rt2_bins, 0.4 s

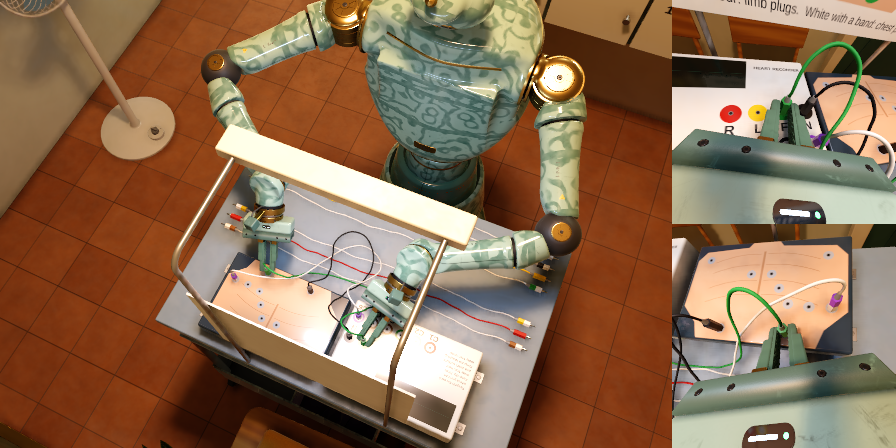R 611 -210 69, 68 20 -71, 29 -96 0, 12. L 676 71 81, 85 -21 -48, -24 -97 -1, 13. Base. Camera 989 226 1429, -36 -22 -91, -43 90 -5

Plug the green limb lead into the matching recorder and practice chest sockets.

0 128 128 127 128 128 128 254 128 129 127 128 128 128 254 128 128 128
